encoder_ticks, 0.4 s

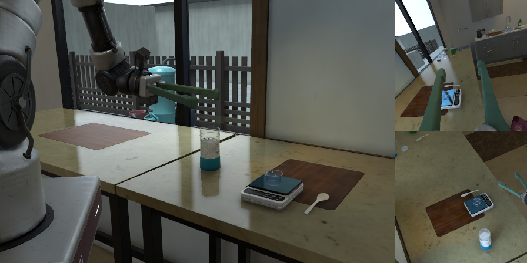R joints -78 40 -9 116 -66 87 -21, 384 274 1174, 77 -62 -14, -63 -77 -4, 83. Torso joints 307. Camera 270 -488 1290, 12 96 -24, 99 -13 -2
1155,2505,1949,3373,1298,3033,1809,83,307

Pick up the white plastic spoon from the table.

1265,2456,1978,3373,1255,2881,1625,70,307
